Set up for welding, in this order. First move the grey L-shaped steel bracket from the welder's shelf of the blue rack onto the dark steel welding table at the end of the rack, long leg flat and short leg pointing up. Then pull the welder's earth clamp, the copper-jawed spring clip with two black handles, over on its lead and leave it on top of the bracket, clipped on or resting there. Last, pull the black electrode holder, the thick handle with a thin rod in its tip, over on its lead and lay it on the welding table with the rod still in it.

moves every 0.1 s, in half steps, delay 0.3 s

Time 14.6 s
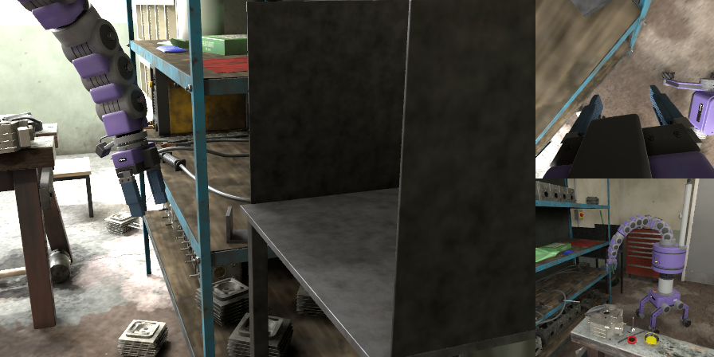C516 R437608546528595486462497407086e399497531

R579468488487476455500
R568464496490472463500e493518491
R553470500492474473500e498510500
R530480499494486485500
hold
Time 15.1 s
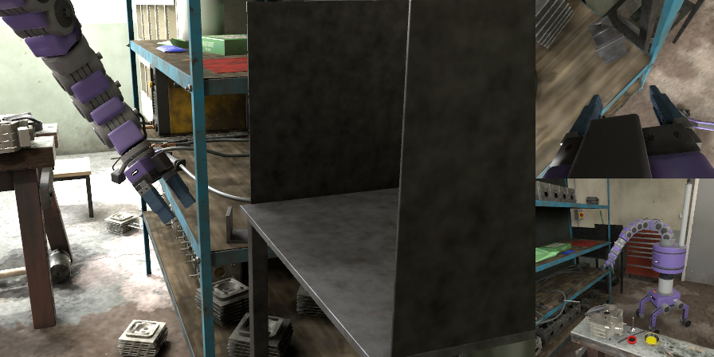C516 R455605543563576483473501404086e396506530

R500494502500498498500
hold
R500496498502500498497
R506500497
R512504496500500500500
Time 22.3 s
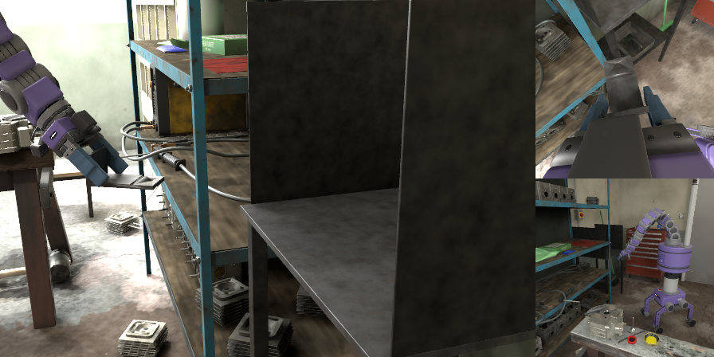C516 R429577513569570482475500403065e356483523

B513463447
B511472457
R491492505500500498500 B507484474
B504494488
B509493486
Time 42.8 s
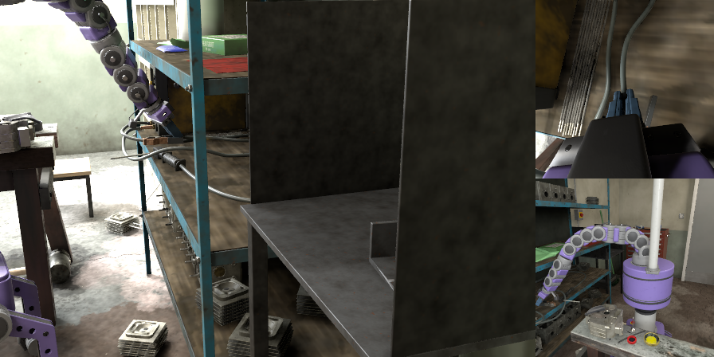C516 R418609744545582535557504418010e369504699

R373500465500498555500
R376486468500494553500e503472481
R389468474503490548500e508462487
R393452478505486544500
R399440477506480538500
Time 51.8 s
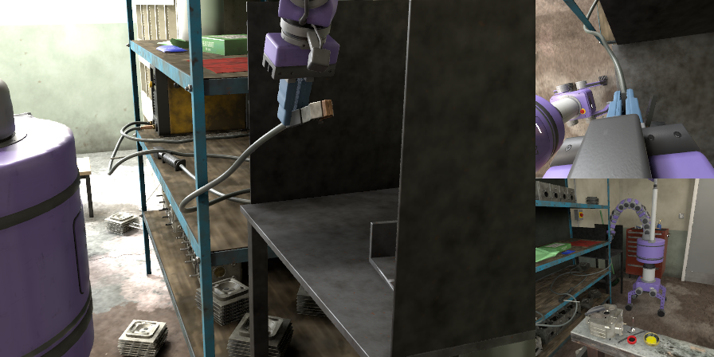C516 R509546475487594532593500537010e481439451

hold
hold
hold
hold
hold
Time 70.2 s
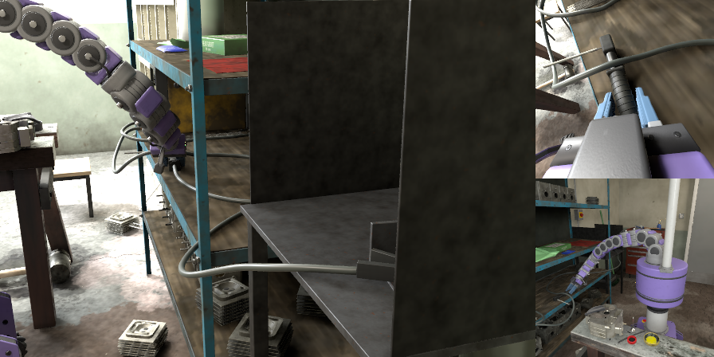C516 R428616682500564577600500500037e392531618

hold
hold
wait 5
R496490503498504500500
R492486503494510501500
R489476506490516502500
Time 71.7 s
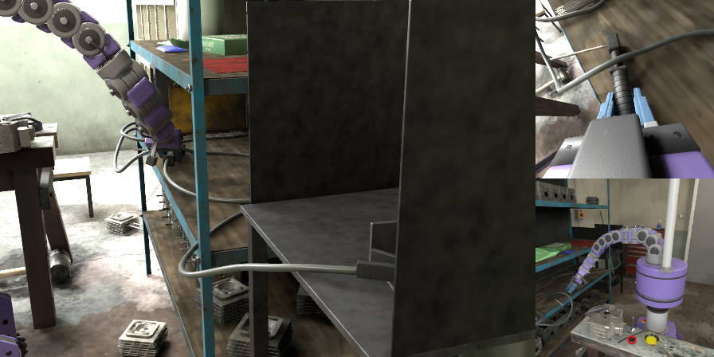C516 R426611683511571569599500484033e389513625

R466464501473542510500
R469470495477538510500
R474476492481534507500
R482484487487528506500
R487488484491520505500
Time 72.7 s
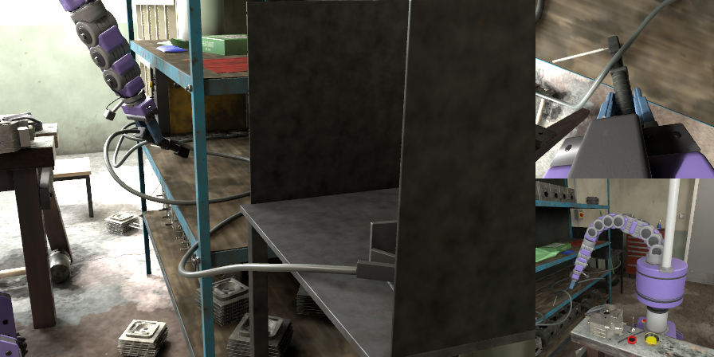C516 R414599680530592525572495431033e371486652

R501490427496520503500
R502492423498518500500
R500492421500518500500
R498490423502518502500
R500486423502518500500
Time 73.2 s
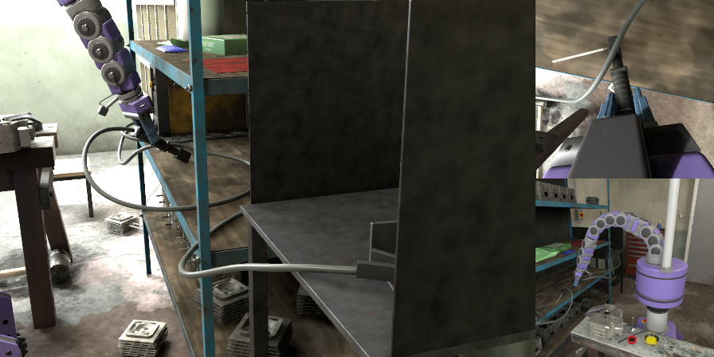C516 R415597665532594515560493420033e372483645

R498484421502516498500
R491476425504514497500
R487462427505514495500
R481446430505510495500
R478436435505506495500
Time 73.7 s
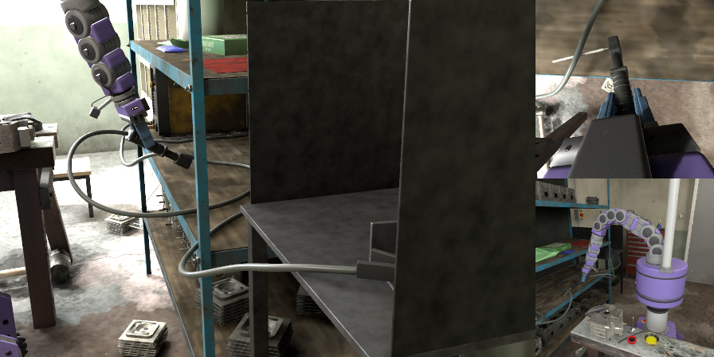C516 R415594645534593513548495412033e376478623

R476430435507506493500
R471428442509504493500
R473430445507504493500
R477440453505504495500
R480452463506502497500
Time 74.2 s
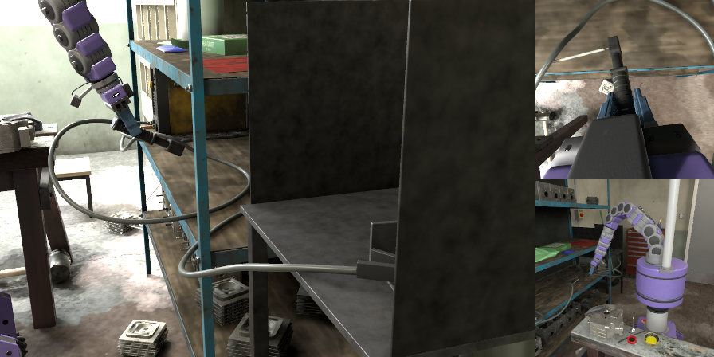C516 R410578628541590517542497409033e367466594

R484468476504502497500
R492484489
hold
hold
R496494501
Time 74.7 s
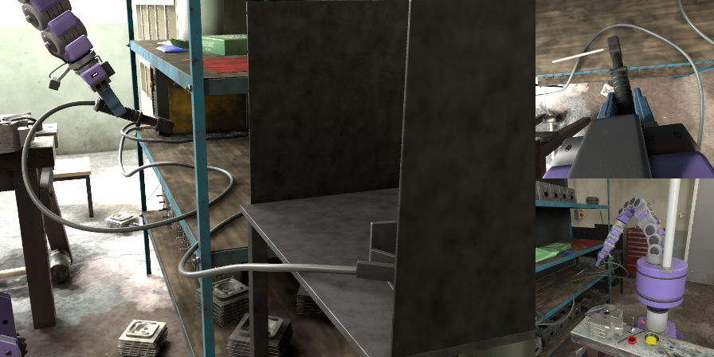C516 R406566617546586520540500408033e359460581

hold
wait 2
B499495498
B497484493
B495471487
B493460482
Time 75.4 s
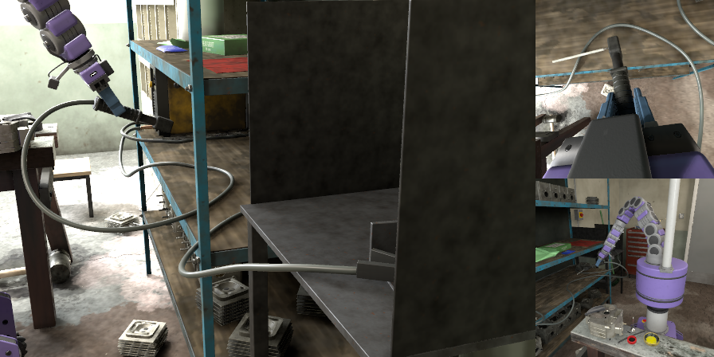C516 R406566617546587520540500408033e359460580

B491451478
B490445474
B489441472
B488439471
R496494501498500500500 B488439472
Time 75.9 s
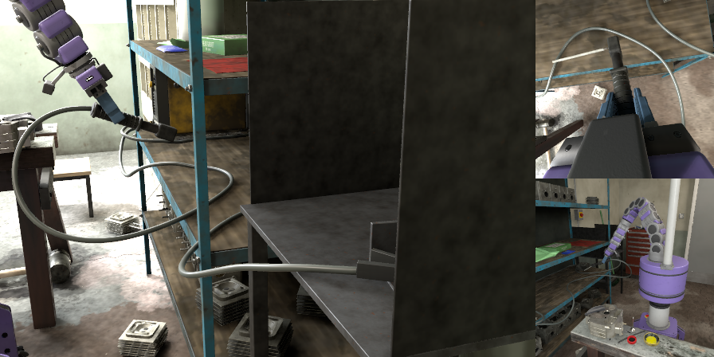C516 R413566584547586516533500405033e364460550

B489442473
B490447475
B491455479
B493464483
R495494509 B496475488
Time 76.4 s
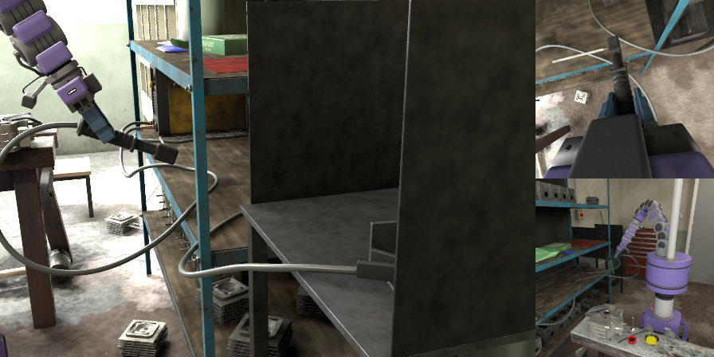C516 R419566536549587511522500403033e367459509

B498487494
B500493497
B502487496
B504472493
B506458489
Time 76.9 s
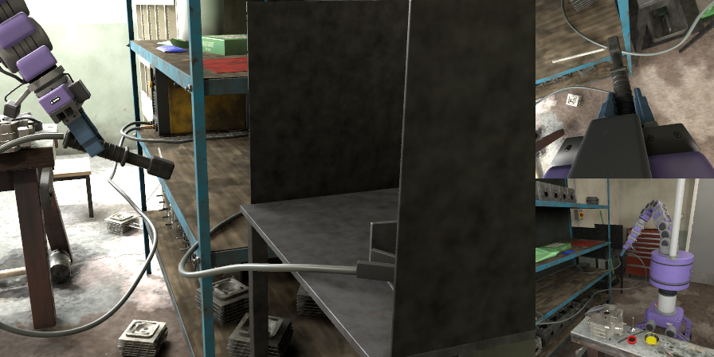C516 R420566519549587509519500402033e367459494

B507447486
B508442484
B509441484
B508443484
B507449485
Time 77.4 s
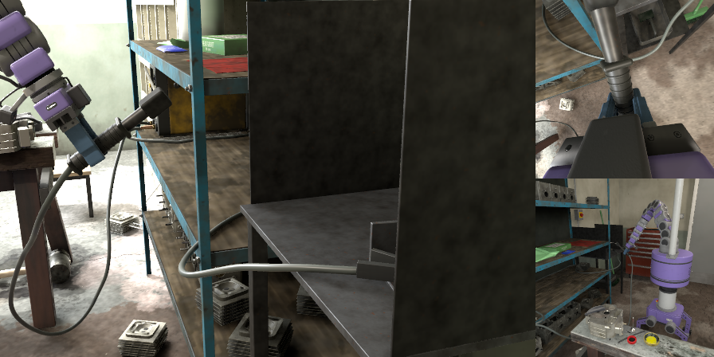C516 R427566491549587507514500401029e373460467

B506457487
B505467491
B503480494
B502492498
B507495503
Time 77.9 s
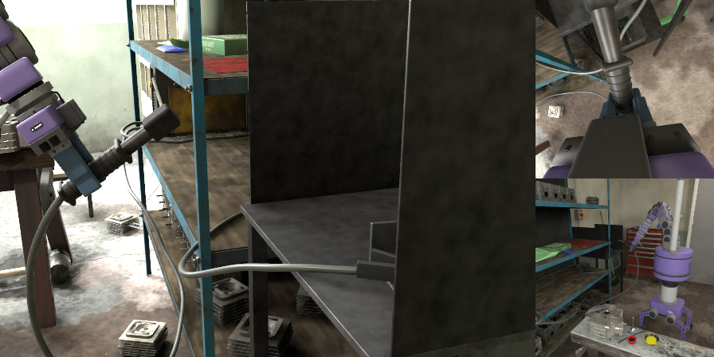C516 R435566457550587505509501400029e380459438

B517489507
B528479511
B537472514
B544468517
B549466519
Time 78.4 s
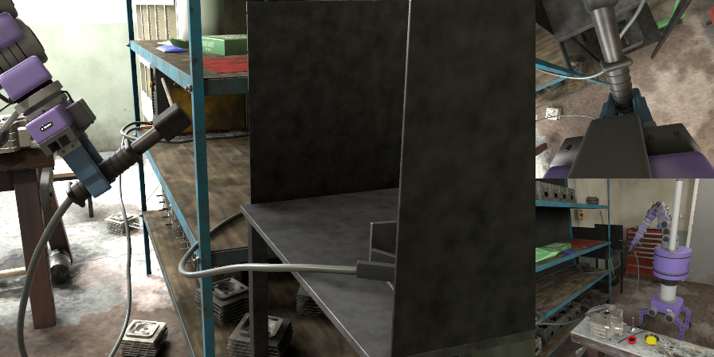C516 R443566457550587505511499401029e388459434

B551465519
B550466519
B547469518
B542473516
B533478513
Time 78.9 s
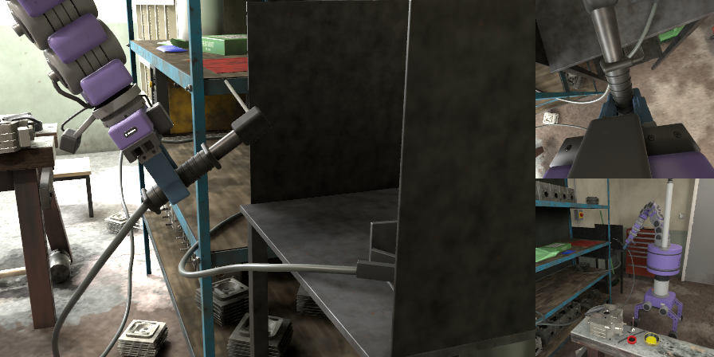C516 R473566450549587509517500402029e420459426

B523484509
B512491505
hold
hold
hold
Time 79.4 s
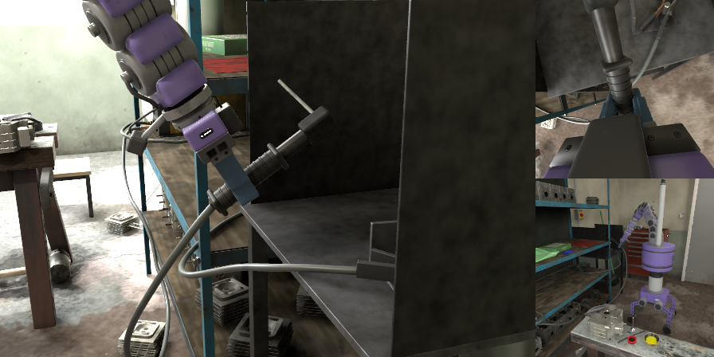C516 R492566449548587511522500402029e439459423

hold
hold
hold
hold
hold
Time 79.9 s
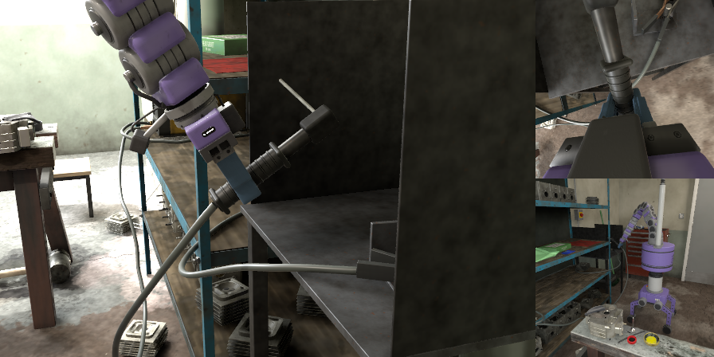C516 R491566450549587511522500402029e439459423

hold
hold
hold
hold
hold
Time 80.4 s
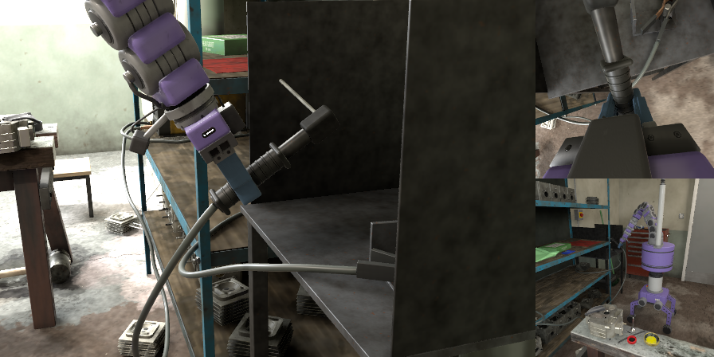C516 R491566450549587511522500402029e439459423

hold
hold
hold
hold
hold
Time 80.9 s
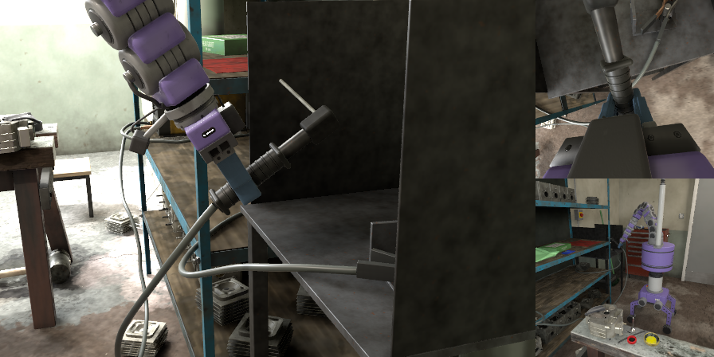C516 R491566450549587511522500402029e439459423

hold
hold
hold
hold
hold
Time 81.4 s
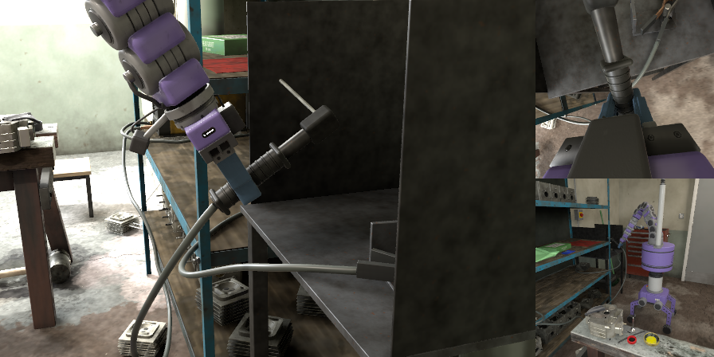C516 R491566450549587511522500402029e439459423

hold
hold
hold
hold
hold
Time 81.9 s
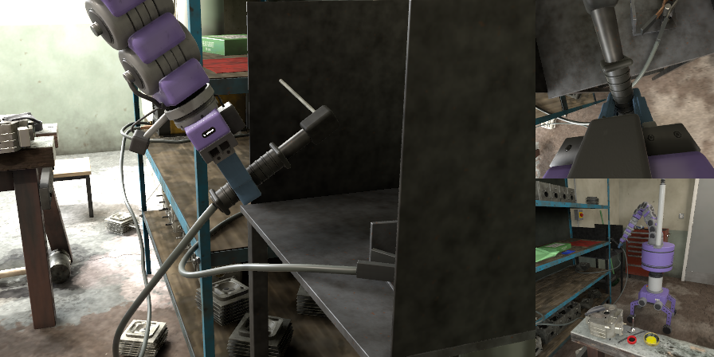C516 R491566450549587511522500402029e439459423

hold
hold
hold
hold
hold
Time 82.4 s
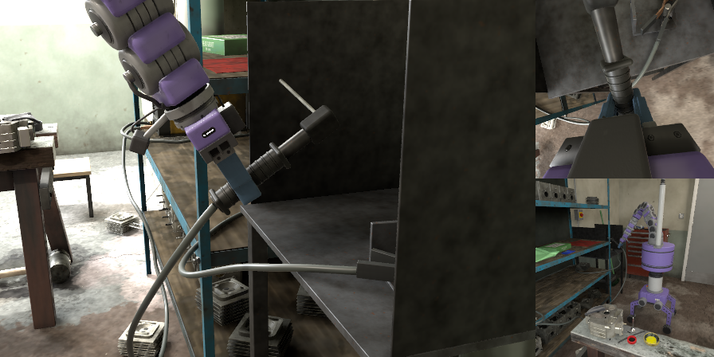C516 R491566450549587511522500402029e439459423

hold
hold
hold
hold
hold
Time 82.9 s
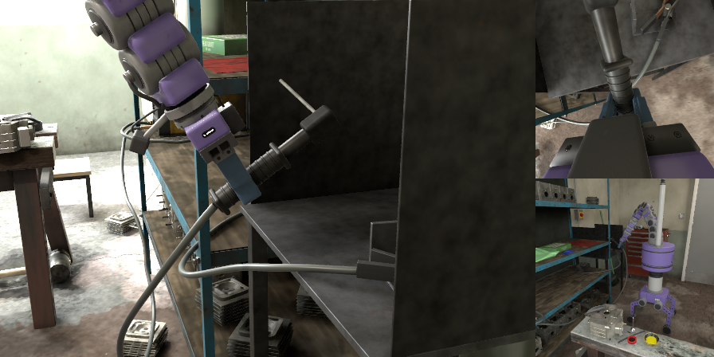C516 R491566450549587511522500402029e439459423

hold
hold
hold
hold
hold
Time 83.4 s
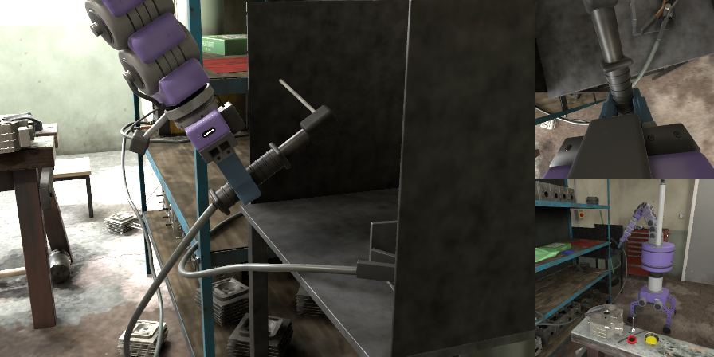C516 R491566450549587511522500402029e439459423

hold
hold
hold
hold
hold
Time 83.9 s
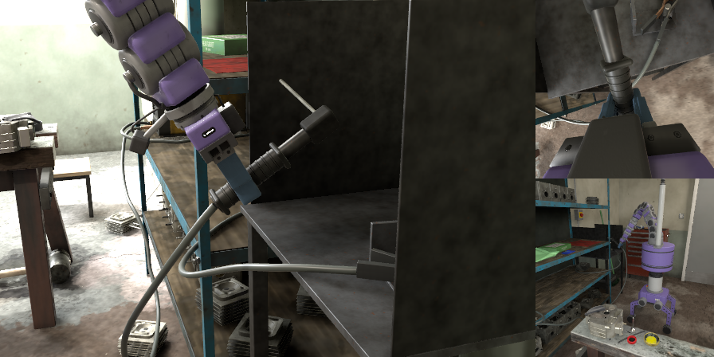C516 R491566450549587511522500402029e439459423

hold
hold
hold
hold
hold
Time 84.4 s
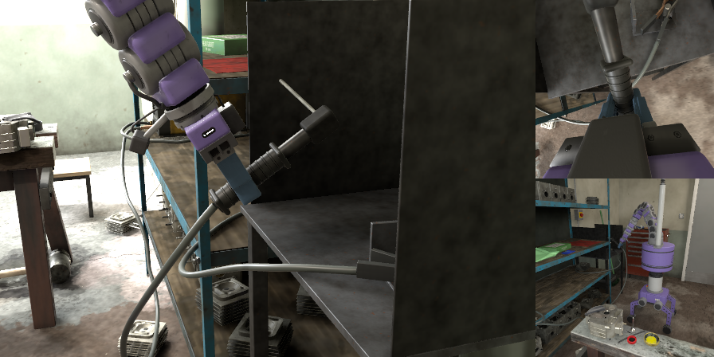C516 R491566450549587511522500402029e439459423

hold
hold
hold
hold
hold
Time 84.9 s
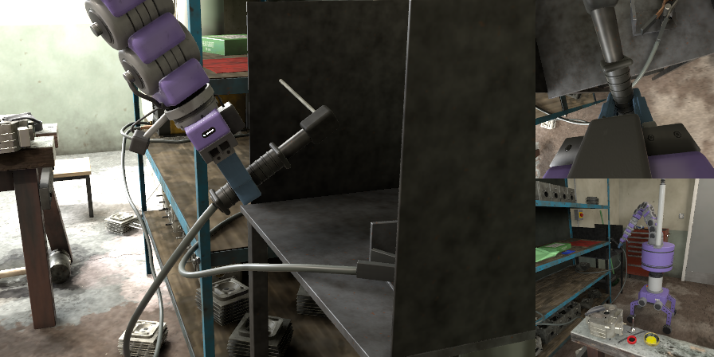C516 R491566450549587511522500402029e439459423

hold
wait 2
Re508496511
Re508492515
R489490496496494499500
R480486489494486499500
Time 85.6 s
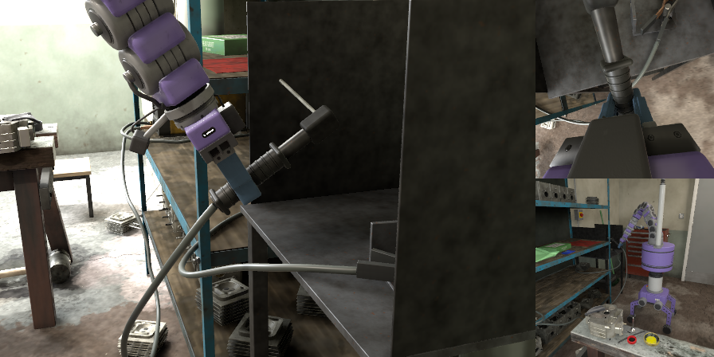C516 R491566450549587511522500402029e439459423

R471478472488472498500
R465474455479458495500
R454468440471448494500
R450464427463442496500
R449462419457438496500
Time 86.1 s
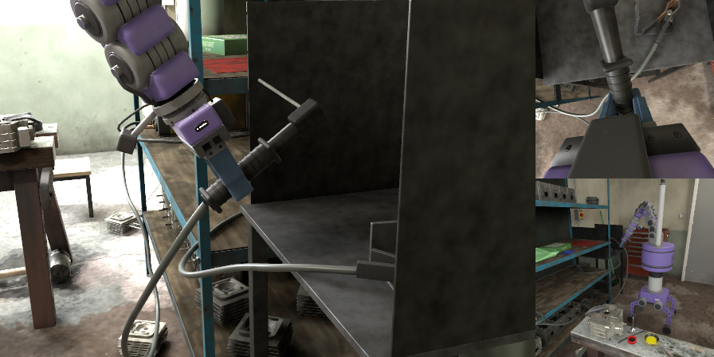C516 R486563444549586513541491409029e434455418

R449464417455436499500
R449466417451436499500
R449468417450436502500
R449468419448436504500
R451468418446436504500
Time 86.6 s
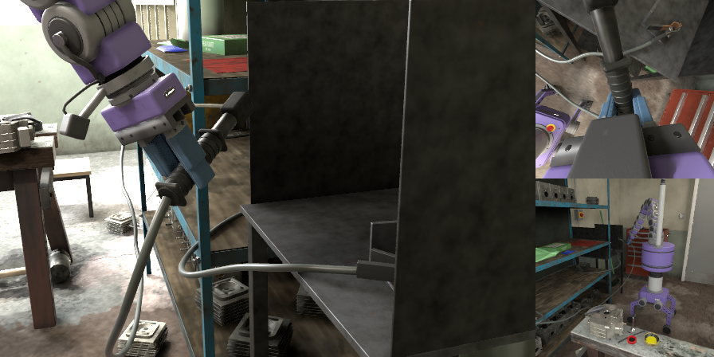C516 R473554423546588509581462456029e421444409

R453470420446436506500
R454472424449436508500
R457472428449436510500
R459472429449434512500
R462476435449432514500
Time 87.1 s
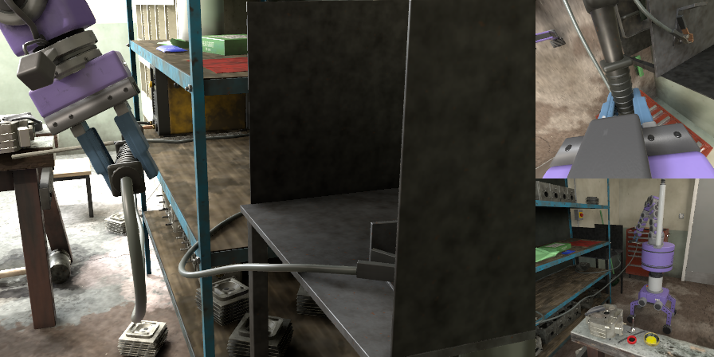C516 R460547401541591494588463530030e411435408

R465478441450430518500
R468480448453426521500
R468484452455424523500
R474486460457422525500
R479486469458420527500
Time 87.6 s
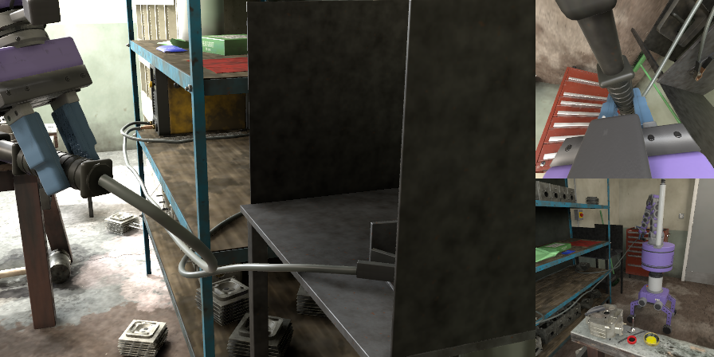C516 R451542385536591481545501589030e406430408

R485488478460420526500
R486492486464424528500
R493492493475444520500e479502479
R497490496485472510500e477502479
R500492500491486505500e505500505
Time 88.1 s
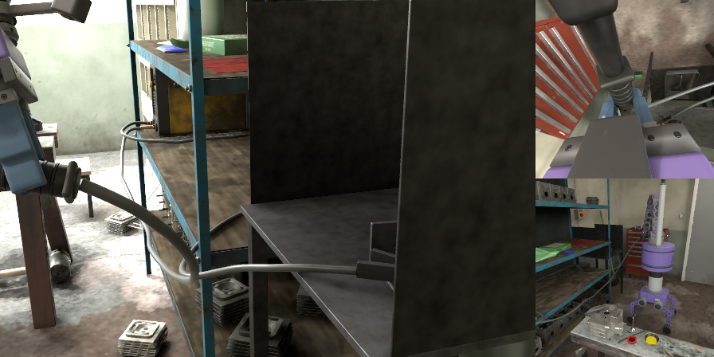C516 R445541377531591473465537586030e405429408

R503492504492486503500e526498526
R504488501492486501500e544492548
R501490504495486505500e554500561
R499494508495486507500
R497494505495486507500
